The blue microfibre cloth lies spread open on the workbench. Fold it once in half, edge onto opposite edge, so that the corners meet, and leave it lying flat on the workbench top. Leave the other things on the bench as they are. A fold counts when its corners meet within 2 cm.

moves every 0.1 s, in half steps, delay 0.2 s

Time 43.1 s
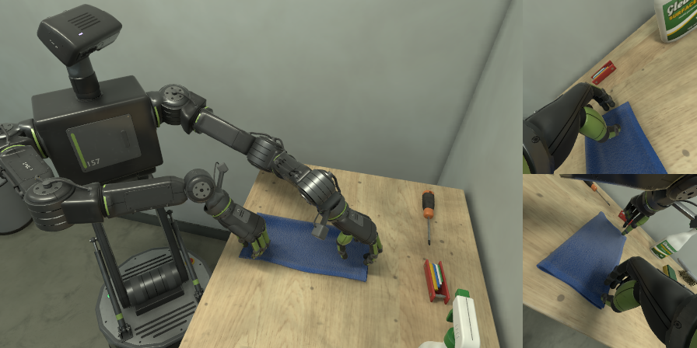C539 R494674397503600499597497477026t515526624i521567625m504567625r488567622l472569609e394623382 L556669385503600499403503523039t515480624i524426626m506426625r490459566l479461560e504647459

R496412501t500494500i500506500m500506500r500506500l500507500 L496430499t500504500
R497412503r500504500 L496442501t500504500i500497500m500497500
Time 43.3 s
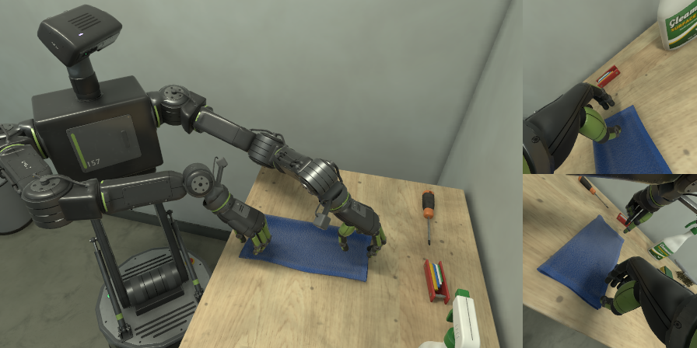C539 R494668397503600499597497477029t515525624i521569626m504569625r488569622l472571609e394619383 L556663385503600499403503523044t515482624i524424626m506424625r490459566l479461560e504643458

R497426503t500496500i500504500m500504500r500504500l500504500 L498458501i500498500
R498446501 L499472502
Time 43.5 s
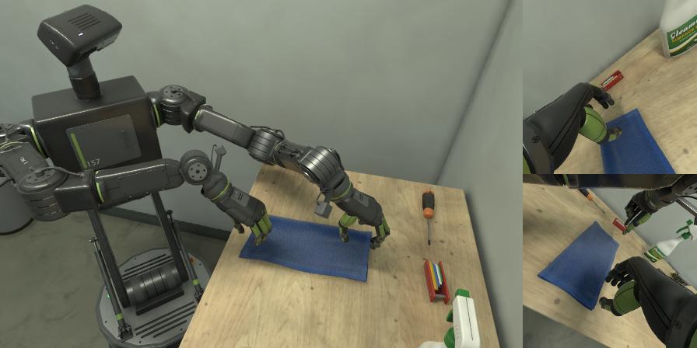C539 R494659397503600499597497477035t515522624i521572626m504572625r488573622l472575609e394614384 L555656385503600499403503523049t515485624i524421626m506421625r490459566l479461560e504640456

R498472501 L496484501
hold
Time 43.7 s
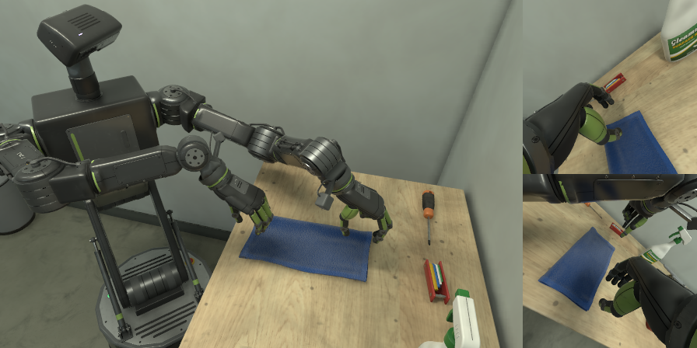C539 R494651397503600500597497477040t515520624i521574626m504574625r488575622l472577609e394611385 L556652385503600499403503523051t515486624i524420626m506420625r490459566l479461560e504638455

R496498501
hold
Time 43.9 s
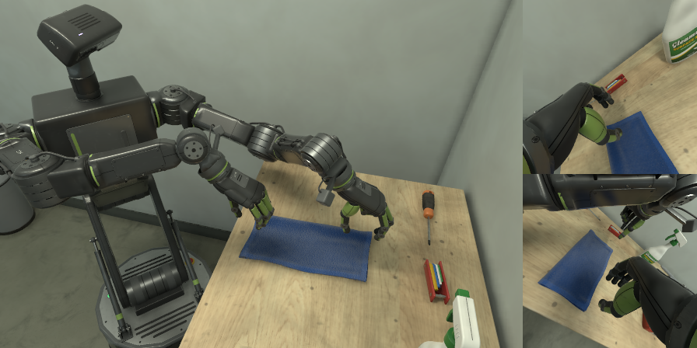C539 R495649397503600500597497477041t515519624i521575626m504575625r488576622l472578609e394611385 L556651385503600499403503523052t515487624i524420626m506420625r490459566l479461560e504637455

hold
hold
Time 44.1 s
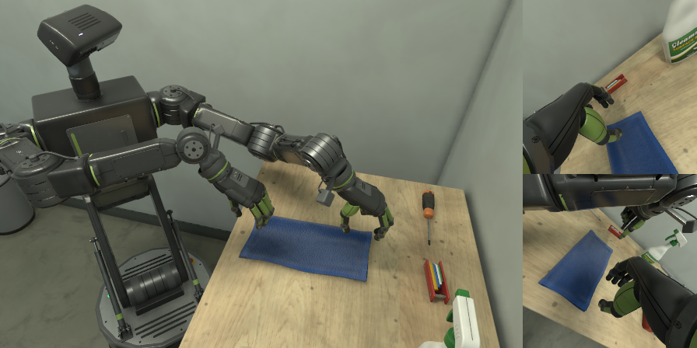C539 R495649397503600500597497477041t515519624i521575626m504575625r488576622l472578609e394611385 L556651385503600499403503523052t515487624i524420626m506420625r490459566l479461560e504637455

hold
hold
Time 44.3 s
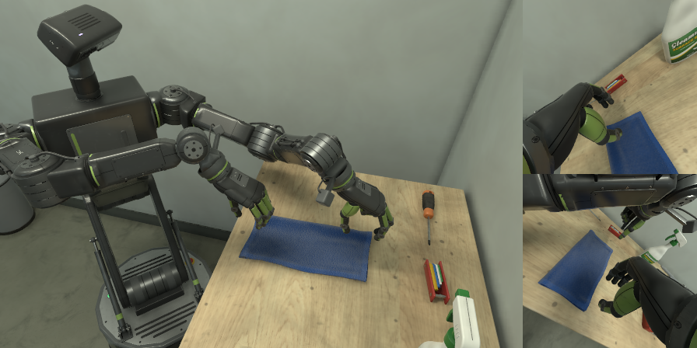C539 R494649397503600500597497477041t515519624i521575626m504575625r488576622l472578609e394611385 L556651385503600499403503523052t515487624i524420626m506420625r490459566l479461560e504637455

hold
hold
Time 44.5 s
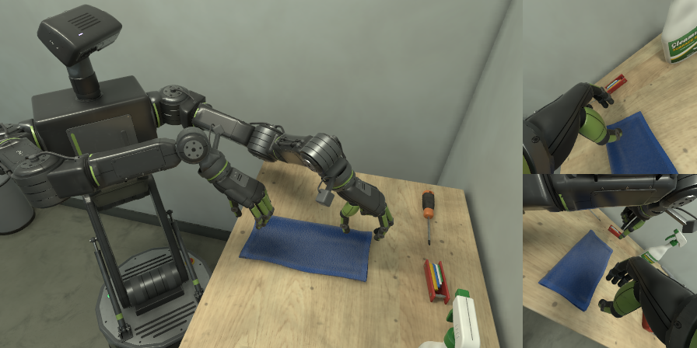C539 R494649397503600500597497477041t515519624i521575626m504575625r488576622l472578609e394611385 L556651385503600499403503523052t515487624i524420626m506420625r490459566l479461560e504637455

hold
hold
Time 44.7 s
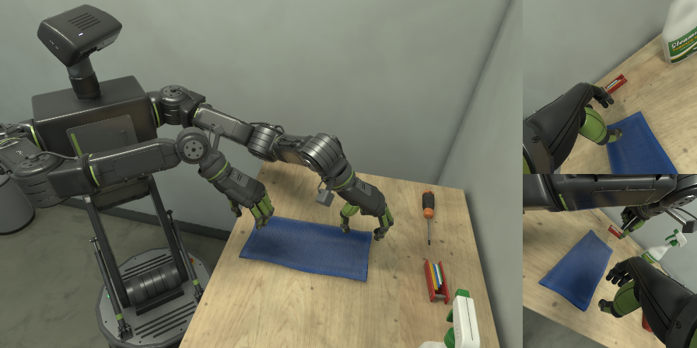C539 R494649397503600500597497477041t515519624i521575626m504575625r488576622l472578609e394611385 L556651385503600499403503523052t515487624i524420626m506420625r490459566l479461560e504637455

done
